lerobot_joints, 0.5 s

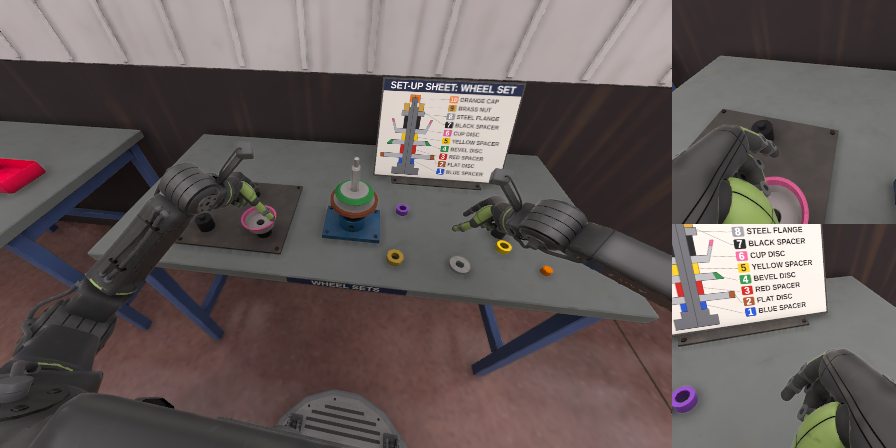R joints 68 60 -77 110 -140 55 -75, 561 -228 897, 27 48 -83, 85 -52 -2, 32, tips 15 14 124, 15 80 125, 6 44 74, -10 40 66, -21 39 59. L joints 27 46 -17 122 32 -86 83, 511 266 929, 31 -41 -86, -78 -62 1, 72, tips 15 13 123, 15 -106 123, 6 -43 74, -10 -40 66, -21 -39 60. Torso joints 375. Base. Camera 100 13 1343, 66 11 -74, 17 -99 0
{"right_j1.pos": 67.7, "right_j2.pos": 60.2, "right_j3.pos": -77.1, "right_j4.pos": 109.9, "right_j5.pos": -140.3, "right_j6.pos": 55.5, "right_j7.pos": -75.1, "right_grip.pos": 34, "right_thumb_x.pos": 15.2, "right_thumb_y.pos": 14.4, "right_thumb_z.pos": 124.3, "right_index_x.pos": 15.1, "right_index_y.pos": 79.6, "right_index_z.pos": 125.3, "right_middle_x.pos": 6.3, "right_middle_y.pos": 43.9, "right_middle_z.pos": 74.2, "right_ring_x.pos": -9.9, "right_ring_y.pos": 40.4, "right_ring_z.pos": 66.0, "right_little_x.pos": -21.3, "right_little_y.pos": 39.3, "right_little_z.pos": 59.2, "left_j1.pos": 26.6, "left_j2.pos": 46.3, "left_j3.pos": -17.1, "left_j4.pos": 122.4, "left_j5.pos": 31.5, "left_j6.pos": -86.4, "left_j7.pos": 82.6, "left_grip.pos": 75, "left_thumb_x.pos": 14.8, "left_thumb_y.pos": 12.6, "left_thumb_z.pos": 122.9, "left_index_x.pos": 15.1, "left_index_y.pos": -105.6, "left_index_z.pos": 123.4, "left_middle_x.pos": 6.4, "left_middle_y.pos": -43.5, "left_middle_z.pos": 74.0, "left_ring_x.pos": -10.0, "left_ring_y.pos": -40.1, "left_ring_z.pos": 66.1, "left_little_x.pos": -20.9, "left_little_y.pos": -39.5, "left_little_z.pos": 59.7, "t1.pos": 375.3, "forward.pos": 0.0, "left.pos": 0.0, "turn_left.pos": 0.0}

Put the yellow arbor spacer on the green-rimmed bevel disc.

{"right_j1.pos": 63.4, "right_j2.pos": 67.9, "right_j3.pos": -77.0, "right_j4.pos": 110.6, "right_j5.pos": -147.6, "right_j6.pos": 62.3, "right_j7.pos": -62.2, "right_grip.pos": 34, "right_thumb_x.pos": 15.9, "right_thumb_y.pos": 13.9, "right_thumb_z.pos": 124.3, "right_index_x.pos": 15.1, "right_index_y.pos": 79.7, "right_index_z.pos": 125.3, "right_middle_x.pos": 6.3, "right_middle_y.pos": 43.9, "right_middle_z.pos": 73.4, "right_ring_x.pos": -10.0, "right_ring_y.pos": 40.8, "right_ring_z.pos": 65.7, "right_little_x.pos": -21.0, "right_little_y.pos": 39.3, "right_little_z.pos": 59.1, "left_j1.pos": 20.1, "left_j2.pos": 50.5, "left_j3.pos": -14.5, "left_j4.pos": 125.9, "left_j5.pos": 26.5, "left_j6.pos": -89.7, "left_j7.pos": 90.5, "left_grip.pos": 75, "left_thumb_x.pos": 14.9, "left_thumb_y.pos": 12.7, "left_thumb_z.pos": 122.9, "left_index_x.pos": 15.1, "left_index_y.pos": -106.2, "left_index_z.pos": 123.1, "left_middle_x.pos": 6.5, "left_middle_y.pos": -43.5, "left_middle_z.pos": 73.4, "left_ring_x.pos": -10.0, "left_ring_y.pos": -40.2, "left_ring_z.pos": 65.8, "left_little_x.pos": -20.7, "left_little_y.pos": -39.5, "left_little_z.pos": 59.8, "t1.pos": 375.6, "forward.pos": 0.1, "left.pos": 0.1, "turn_left.pos": 0.0}
